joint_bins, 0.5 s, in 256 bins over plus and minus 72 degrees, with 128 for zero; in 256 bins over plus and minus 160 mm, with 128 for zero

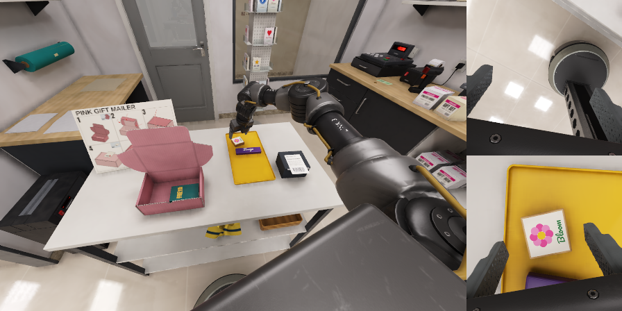R joints 92 29 -112 55 -55 4 -60, 733 -360 72, 34 0 -94, 0 -100 0, 85. L joints -9 137 26 119 -72 45 142, 379 412 387, 0 0 -100, 0 -100 0, 110. Torso joints 754. Base. Head -26 46. Camera 122 -35 612, 63 -30 -72, -43 -90 0

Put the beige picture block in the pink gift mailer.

121 126 127 122 134 128 126 197 128 128 128 128 128 128 128 255 128 128 128 128 128 128
